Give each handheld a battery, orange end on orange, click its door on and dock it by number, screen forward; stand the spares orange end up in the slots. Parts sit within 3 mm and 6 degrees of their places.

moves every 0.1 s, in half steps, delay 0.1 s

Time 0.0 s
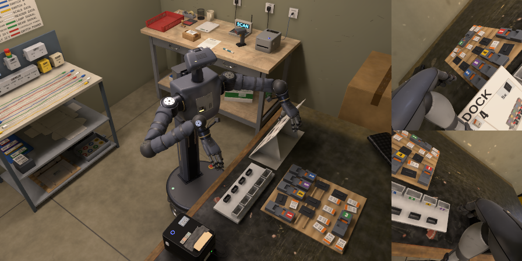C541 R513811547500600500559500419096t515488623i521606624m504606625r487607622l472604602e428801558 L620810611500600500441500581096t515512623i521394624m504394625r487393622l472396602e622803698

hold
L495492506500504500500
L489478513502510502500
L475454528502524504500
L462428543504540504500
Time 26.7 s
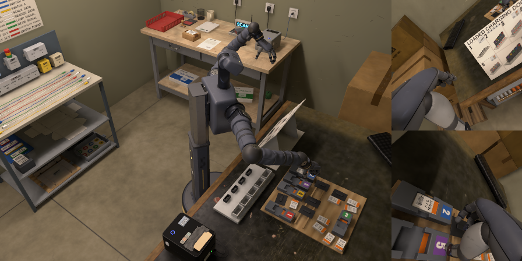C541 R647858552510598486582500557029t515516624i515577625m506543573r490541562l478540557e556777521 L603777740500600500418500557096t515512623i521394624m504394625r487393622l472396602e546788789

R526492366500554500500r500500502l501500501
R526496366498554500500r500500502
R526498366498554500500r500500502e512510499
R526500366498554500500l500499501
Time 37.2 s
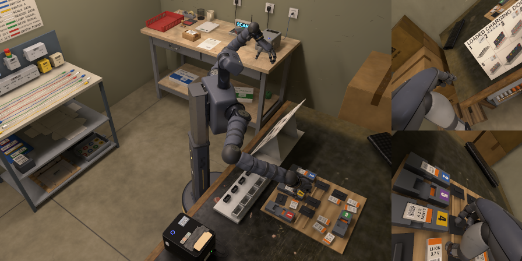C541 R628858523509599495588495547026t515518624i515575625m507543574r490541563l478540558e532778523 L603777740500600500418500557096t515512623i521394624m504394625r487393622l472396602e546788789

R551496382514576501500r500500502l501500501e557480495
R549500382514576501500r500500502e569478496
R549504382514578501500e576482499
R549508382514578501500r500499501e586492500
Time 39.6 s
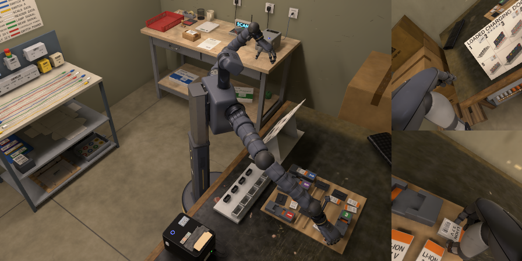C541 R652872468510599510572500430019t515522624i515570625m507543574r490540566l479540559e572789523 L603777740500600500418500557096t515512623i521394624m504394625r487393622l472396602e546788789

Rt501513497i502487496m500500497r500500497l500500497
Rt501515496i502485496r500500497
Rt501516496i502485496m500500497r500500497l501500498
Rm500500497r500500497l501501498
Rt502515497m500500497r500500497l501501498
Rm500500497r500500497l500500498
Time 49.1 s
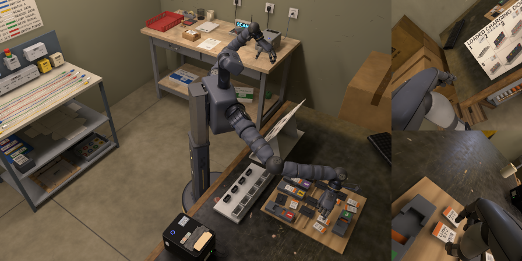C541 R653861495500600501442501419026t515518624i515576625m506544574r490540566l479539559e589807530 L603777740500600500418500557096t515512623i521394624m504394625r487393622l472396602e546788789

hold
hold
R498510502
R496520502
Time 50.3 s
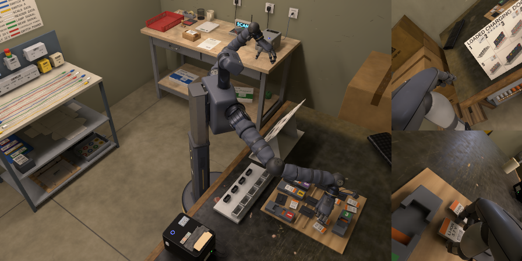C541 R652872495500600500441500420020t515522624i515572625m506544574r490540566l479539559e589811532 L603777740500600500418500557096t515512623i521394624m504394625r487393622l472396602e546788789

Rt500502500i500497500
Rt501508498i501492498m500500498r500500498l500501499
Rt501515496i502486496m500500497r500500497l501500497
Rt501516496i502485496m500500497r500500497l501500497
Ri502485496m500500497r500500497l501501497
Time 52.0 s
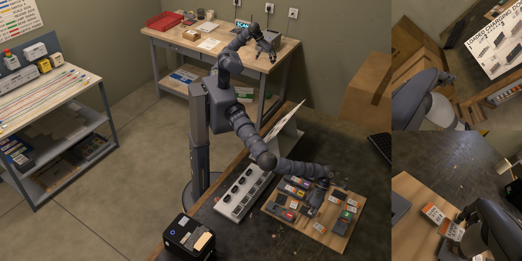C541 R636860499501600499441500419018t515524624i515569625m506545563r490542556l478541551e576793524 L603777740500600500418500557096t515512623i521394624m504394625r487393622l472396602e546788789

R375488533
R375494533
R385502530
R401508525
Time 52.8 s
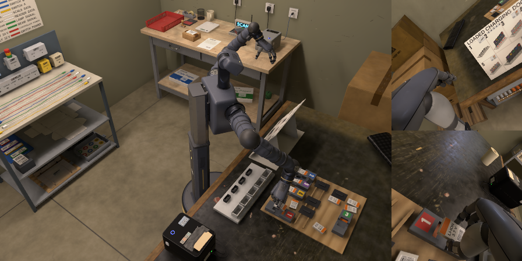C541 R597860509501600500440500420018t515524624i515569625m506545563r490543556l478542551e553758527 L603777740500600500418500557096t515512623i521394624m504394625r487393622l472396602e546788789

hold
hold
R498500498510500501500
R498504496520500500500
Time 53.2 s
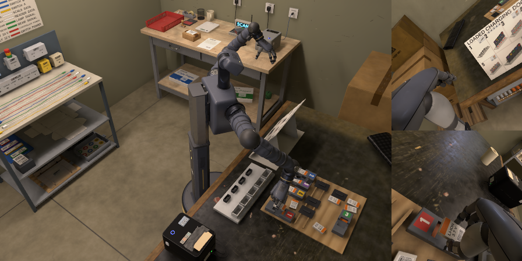C541 R597860509500600501440501420018t515524624i515569625m506545563r490543556l478542551e553758527 L603777740500600500418500557096t515512623i521394624m504394625r487393622l472396602e546788789

R499506494528498501500
R501508494530498501500t502516496
R500512496520500500500
R500514498510500501500
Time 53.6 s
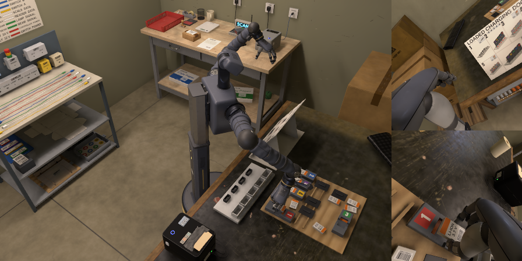C541 R597861509500598520440516421018t515524624i515569625m506545563r490543556l478542551e550759527 L603777740500600500418500557096t515512623i521394624m504394625r487393622l472396602e546788789

R500514500
R500514500500500500500
R500512498496500496500
R502506498495502491500
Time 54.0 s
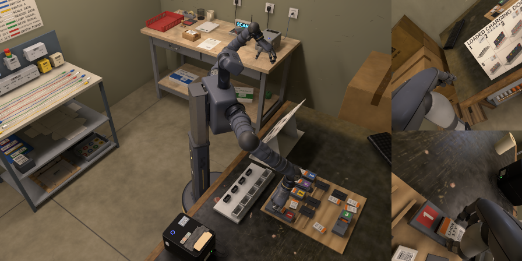C541 R597864509500597522441518422018t515524624i515569625m506545563r490543556l478542551e551760526 L603777740500600500418500557096t515512623i521394624m504394625r487393622l472396602e546788789

R500504500489504487500
R496506502485504483500
R496504502489502489500
R496502500492500497500
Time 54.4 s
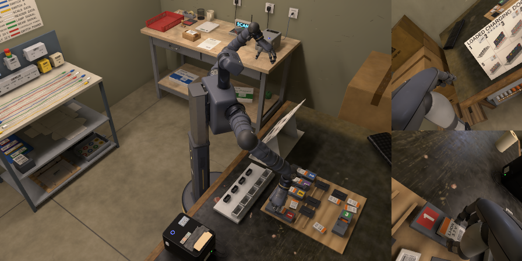C541 R597866509510598515441518422018t515524624i515569625m506545563r490543556l478542551e550759527 L603777740500600500418500557096t515512623i521394624m504394625r487393622l472396602e546788789

R500504500487500507500
R504508502483500513500
R504510504483500513500
R504512504487500511500
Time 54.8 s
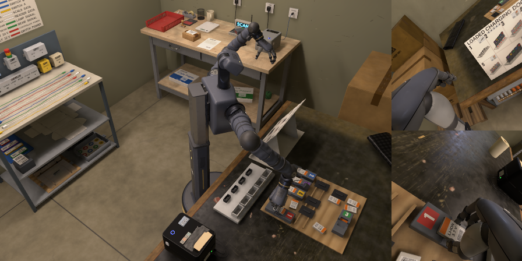C541 R597867508504600505440507420018t515524624i515569625m506545563r490543556l478542551e553760526 L603777740500600500418500557096t515512623i521394624m504394625r487393622l472396602e546788789

R502510502
R500506502498500502500
hold
hold
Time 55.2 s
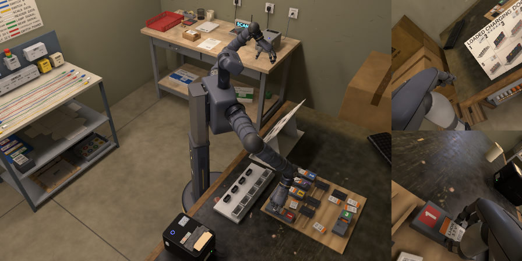C541 R597869509501600501440501420018t515524624i515569625m506545563r490543556l478542551e557763525 L603777740500600500418500557096t515512623i521394624m504394625r487393622l472396602e546788789

hold
Rt501508499i501492499
R498500500498500498500t500499500i500499500
Rt500498500i500501500
R500500500t500498500i500503500
Rt500497500i500504500
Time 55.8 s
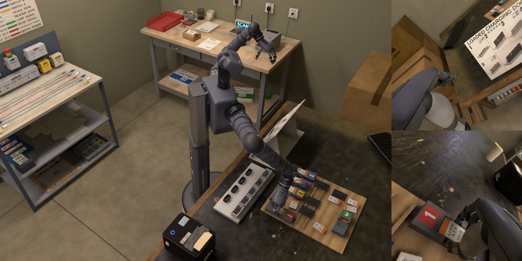C541 R597869509502600500440501420021t515521624i515571625m506545563r490543556l478542551e557763525 L603777740500600500418500557096t515512623i521394624m504394625r487393622l472396602e546788789

R500498500
R500492500502500502500i500502500m500499503r500499502l500499501
R502484498t500497500i500503500m500500506r501496503l501497503
R513472493500502500500m500500506r500499505l500499504
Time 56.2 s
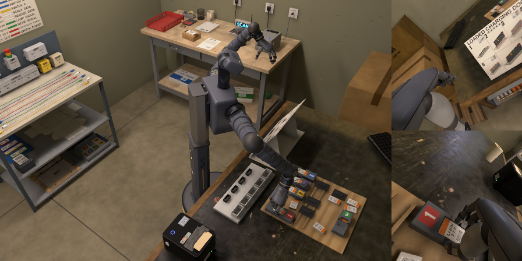C541 R597868509501600500440501420025t515519624i515575625m506544565r490542557l478541551e557763526 L603777740500600500418500557096t515512623i521394624m504394625r487393622l472396602e546788789

R527462486498504498500m500500506r500499504l501499503
R550458474496506498500m500499505r500501505l501499506
R572462462496508496500m500499504r500499505
R593476450495508493500
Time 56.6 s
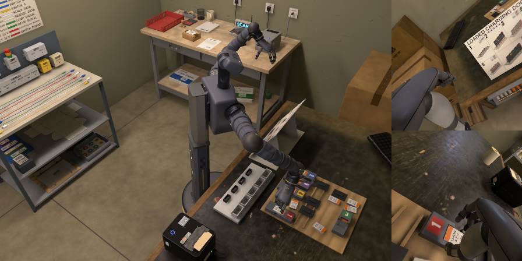C541 R605860505502600498437500422028t515517624i515577625m506543572r490541563l479539557e556762526 L603777740500600500418500557096t515512623i521394624m504394625r487393622l472396602e546788789

R608488443493510493500r500500502
R612500442493512493500r500500501
R610508444493512493500
R597514450493510493500
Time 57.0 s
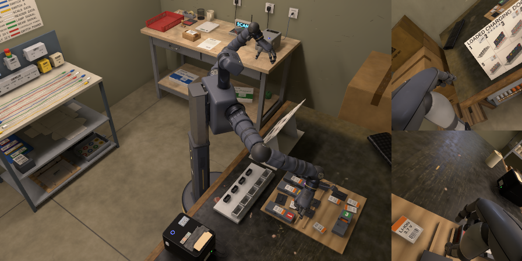C541 R628858493506600494431500427028t515517624i515577625m506543574r490540566l479539559e567776523 L603777740500600500418500557096t515512623i521394624m504394625r487393622l472396602e546788789

R580518459495508493500
R555516471494504495500
R532512483494502497500
R515504493
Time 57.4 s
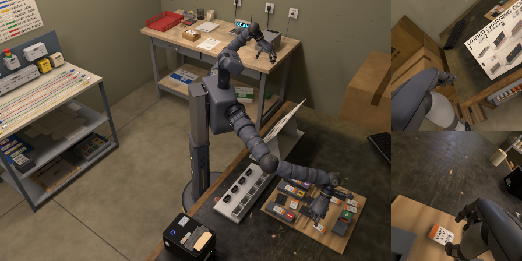C541 R643861485509599491428500431028t515517624i515577625m506543574r490540566l479539559e579798525 L603777740500600500418500557096t515512623i521394624m504394625r487393622l472396602e546788789

R504500498
hold
hold
R502510500
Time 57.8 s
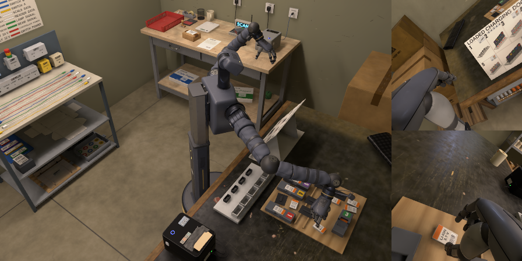C541 R644861484509599490428500431028t515517624i515577625m506543574r490540566l479539559e581800526 L603777740500600500418500557096t515512623i521394624m504394625r487393622l472396602e546788789

R502520500
R500532500500502498500
R500538498
R500536498
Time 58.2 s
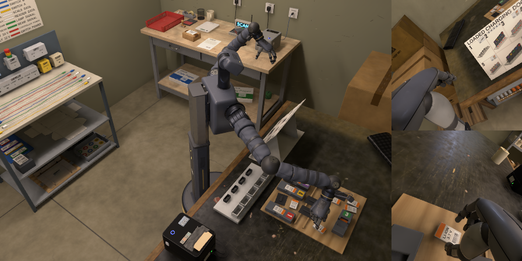C541 R644866484510599490427500432028t515517624i515577625m506543574r490540566l479539559e581802526 L603777740500600500418500557096t515512623i521394624m504394625r487393622l472396602e546788789

R500530500t500504500i500496500
R500520500t500505500i500495500
R500514500i500495500
Rt500504500i500495500
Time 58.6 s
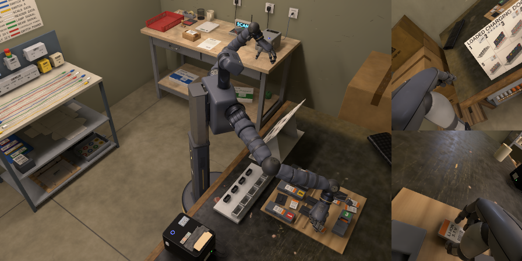C541 R644872484510599490427501432023t515520624i515573625m506543574r490540566l479539559e582805527 L603777740500600500418500557096t515512623i521394624m504394625r487393622l472396602e546788789

Rt500503500i500495500
Rt500503500i500494500
Ri500496499
Rt500509498i501491497m500500498r500500498l500501498
Rt501515497i502486496m500500497r500500497l501500497
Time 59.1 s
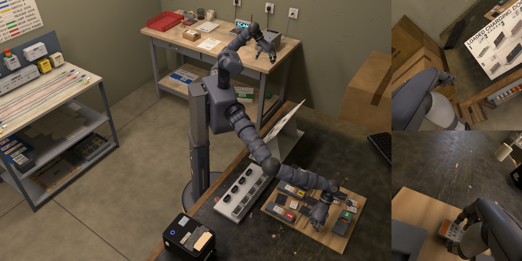C541 R644873484510599490427501432019t515522624i515570626m506543574r490540566l479539559e583805527 L603777740500600500418500557096t515512623i521394624m504394625r487393622l472396602e546788789

Rt501516496i502486496m500500497r500500497l501500497
Rt502516496i502485496m500500497r500500497l501500497
Rm500500497r500500497
Rm500500497r500500497l500500498
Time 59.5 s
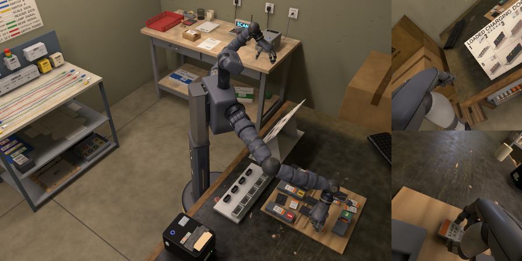C541 R644873484510599490427501432018t515523624i515569625m506543570r490540562l479539556e583805527 L603777740500600500418500557096t515512623i521394624m504394625r487393622l472396602e546788789

R500498502m500500497r500500497l500500498
R500492502
R500482500500498500500m500500497r500501498l500501498
R504472500500492500500
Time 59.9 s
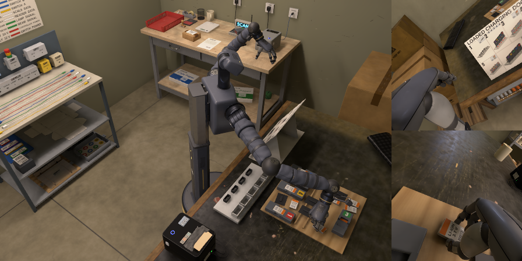C541 R644872484510599490427500432018t515523624i515569625m506543566r490540559l479539553e583805527 L603777740500600500418500557096t515512623i521394624m504394625r487393622l472396602e546788789

R508464501500484500500
R516462501500472500500t501515496m500501498r499501499l500501499
R524466502500462500500
R530476503500452500500
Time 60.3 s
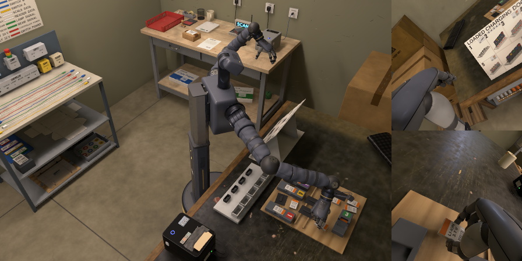C541 R646865484511599491436500423018t515523624i515569625m506544564r490541557l479540552e580801526 L603777740500600500418500557096t515512623i521394624m504394625r487393622l472396602e546788789

R532482505500444500500m500501500r500501499l500501499
R534488505502442500500
R534490503502442500500
R534492505502442500500
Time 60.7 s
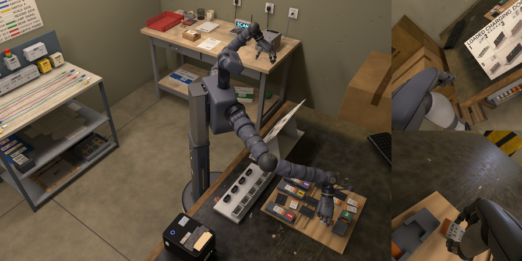C541 R653861485513599496470501405018t515523624i515569625m506545563r490542556l478542551e577794524 L603777740500600500418500557096t515512623i521394624m504394625r487393622l472396602e546788789

R534492503500442500500
R534492503500442498500
R534492503500442498500
R534494505502442500500
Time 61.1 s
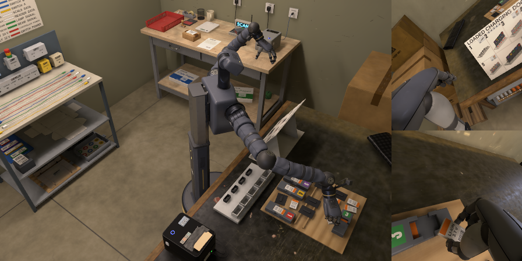C541 R660860486513599503512501401018t515523624i515569625m506545563r490542556l478542551e574789523 L603777740500600500418500557096t515512623i521394624m504394625r487393622l472396602e546788789

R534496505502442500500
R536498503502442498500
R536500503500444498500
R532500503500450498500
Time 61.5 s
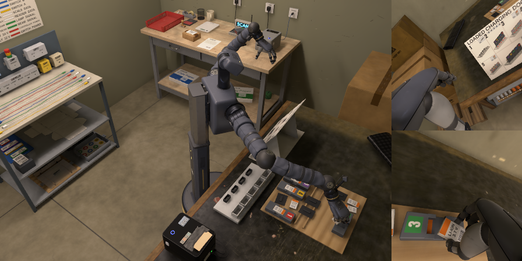C541 R668859488510599509553503415018t515523624i515569625m506545563r490542556l478542551e574789523 L603777740500600500418500557096t515512623i521394624m504394625r487393622l472396602e546788789

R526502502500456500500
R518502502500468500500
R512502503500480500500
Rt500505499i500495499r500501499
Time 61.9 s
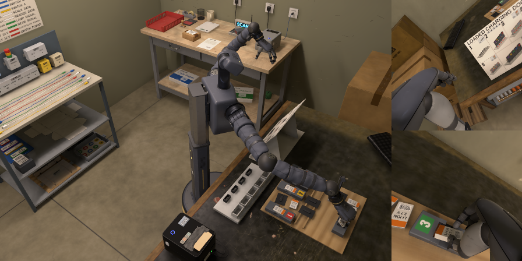C541 R673860488507599512577503436001t516534621i517557622m506545563r490542556l478542551e577794524 L603777740500600500418500557096t515512623i521394624m504394625r487393622l472396602e546788789

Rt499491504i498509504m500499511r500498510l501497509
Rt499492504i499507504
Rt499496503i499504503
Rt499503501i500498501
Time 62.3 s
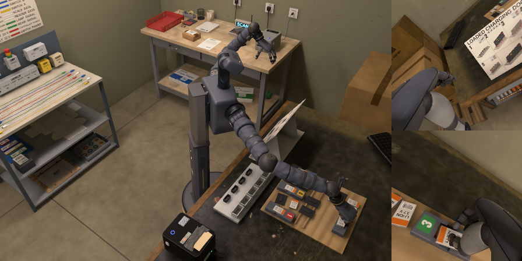C541 R674860489506599513579503439006t515532623i516561625m507543571r490540564l479539557e578795524 L603777740500600500418500557096t515512623i521394624m504394625r487393622l472396602e546788789

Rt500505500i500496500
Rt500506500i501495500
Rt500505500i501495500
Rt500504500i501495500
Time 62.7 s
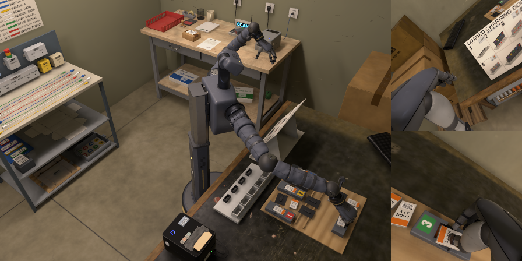C541 R674860489506599513579503439000t515535624i516558626m507544574r490540566l479539560e577795524 L603777740500600500418500557096t515512623i521394624m504394625r487393622l472396602e546788789

Rt500504500i500495500
Rt500494500i499505500
R498500500500496500500t500484500i499516499
R496500500498492498500t500478500i499524500
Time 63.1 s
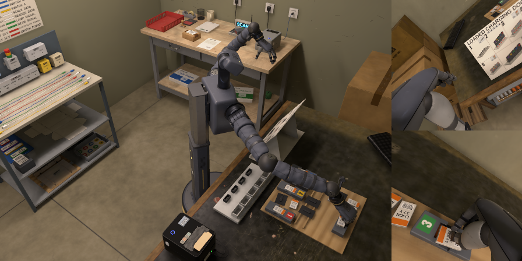C541 R674860489506599513579503439000t515539625i516554626m507544574r490540566l479539560e577795524 L603777740500600500418500557096t515512623i521394624m504394625r487393622l472396602e546788789

R494500497498492498500
R494502499500492498500
R494502499500494498500
R494502499498494500500
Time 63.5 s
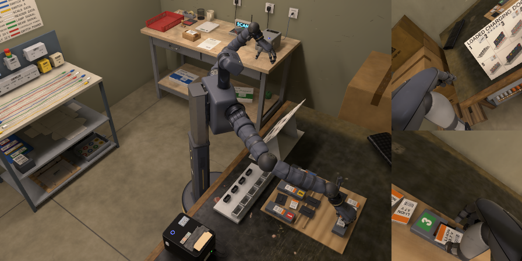C541 R673860488507599512582501443028t515518625i515577626m507544574r490540566l479539560e577794524 L603777740500600500418500557096t515512623i521394624m504394625r487393622l472396602e546788789

R496500500498492500500
R496502500500492498500
R496506500
R498512500
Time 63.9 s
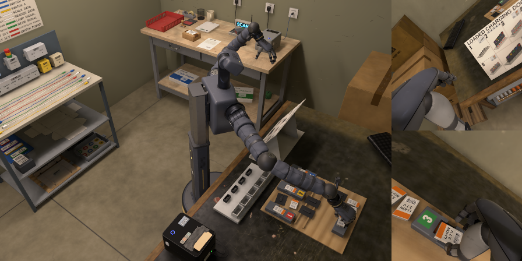C541 R672860488507599512585500447029t515516625i515577626m507544574r490540566l479539560e576793524 L603777740500600500418500557096t515512623i521394624m504394625r487393622l472396602e546788789

R500520500
R500524500t500506500i500493500
R500520500
R500512500t500506500i500493500
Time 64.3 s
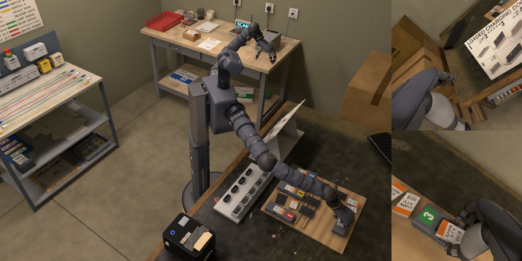C541 R672864488507599512585500448027t515518625i515576626m507544574r490540566l479539560e576794524 L603777740500600500418500557096t515512623i521394624m504394625r487393622l472396602e546788789

Rt500505500i500492500
Rt500500499i500497499
Rt500506499i500492498r500500499l500500499
Rt501513497i502487496m500500497r500500497l500500498
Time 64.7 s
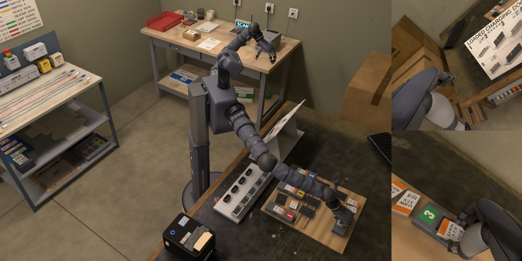C541 R672866488508599512585500448020t515522625i515570626m507544574r490540566l479539560e577795524 L603777740500600500418500557096t515512623i521394624m504394625r487393622l472396602e546788789

Rt501518496i502484495l501500497
Rt501517496i502485496m500500497r500500497
Ri502485496m500500497r500500497l501501497
Rm500500497r500500497
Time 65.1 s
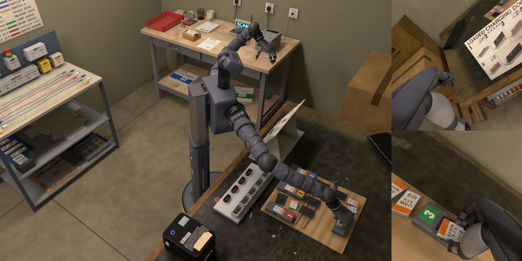C541 R672866488507599512585500448018t515523624i515568625m507544571r490540563l479539557e577795524 L603777740500600500418500557096t515512623i521394624m504394625r487393622l472396602e546788789

Ri502484496m500500497r500500497l500500498
Rm500500497r500501497l500500498
R500498500
R502490500500502500500m500500497r500501498l500501498
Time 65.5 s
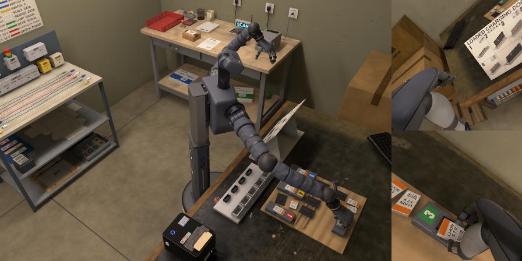C541 R672866488508599512585500448018t515523624i515568625m507544567r490541559l479540553e577795524 L603777740500600500418500557096t515512623i521394624m504394625r487393622l472396602e546788789

R504482500500506500500
R506476501500510500500m500500497r500501498
R508474501500512502500
R508478499500512502500m500501499l500501499
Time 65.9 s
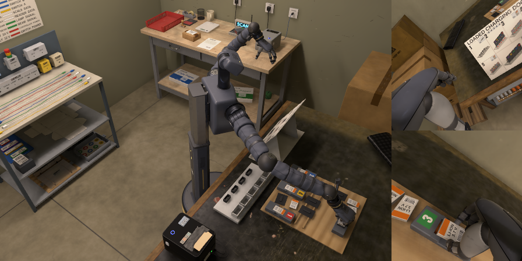C541 R673862488508599512582500443018t515523624i515568625m507544563r490542557l479540552e577794524 L603777740500600500418500557096t515512623i521394624m504394625r487393622l472396602e546788789

R506486499502510500500r499501499
R502494500500506500500
hold
hold
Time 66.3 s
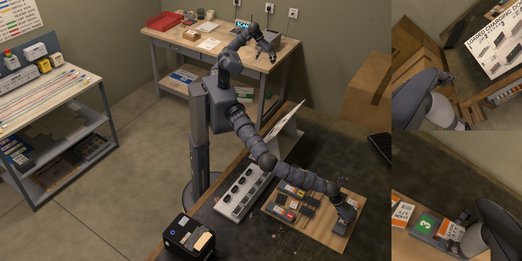C541 R674860488508599511579501439019t515523624i515568625m507545563r490542556l478541551e577794524 L603777740500600500418500557096t515512623i521394624m504394625r487393622l472396602e546788789

hold
R502500500501500510500
R504504498500498518500
R506508497502498526500
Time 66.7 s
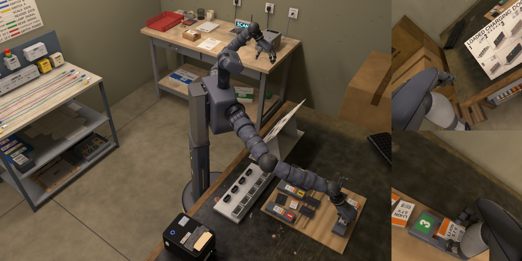C541 R674860488503599512579505439019t515523624i515568625m507545563r490542556l478541551e578796524 L603777740500600500418500557096t515512623i521394624m504394625r487393622l472396602e546788789

R506510499501498530500
R504514504500498522500
R502514504499498512500
R498514500
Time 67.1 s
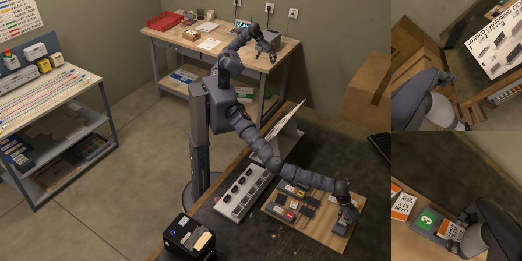C541 R674862488486598512578518440019t515523624i515568625m507545563r490542556l478541551e589806530 L604777740500600500418500557096t515512623i521394624m504394625r487393622l472396602e546788789

R498514498500500500500
R500512500502500496500
R502506502507502495500
R500504500513504489500
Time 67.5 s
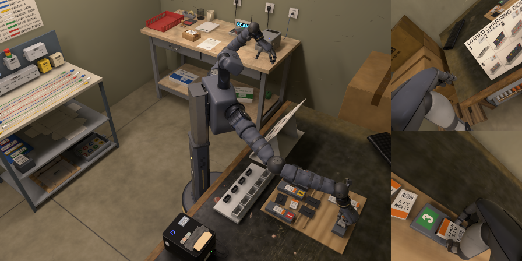C541 R674865488487598514578519440019t515523624i515568625m507545563r490542556l478541551e590807531 L603777740500600500418500557096t515512623i521394624m504394625r487393622l472396602e546788789

R498506498517504485500
R498504496511502489500
R500502496501500492500
R500502498491500487500
